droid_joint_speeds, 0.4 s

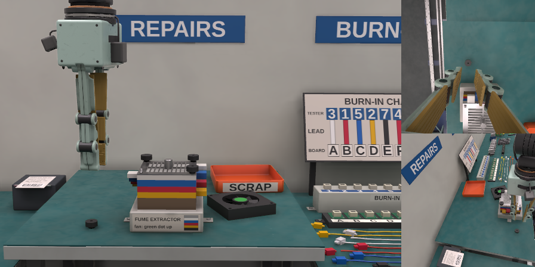R joints 20 47 94 0 39 -14, 819 -294 141, 1 0 -100, -12 -99 0, 31. Torso joints 163. Base. Camera 613 602 334, 1 -99 -17, -100 -1 0

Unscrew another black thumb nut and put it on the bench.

[0.09, -0.26, 0.49, 0.00, -0.24, 0.19, 0.82, 0.000, 0.000, 0.000, 0.000]
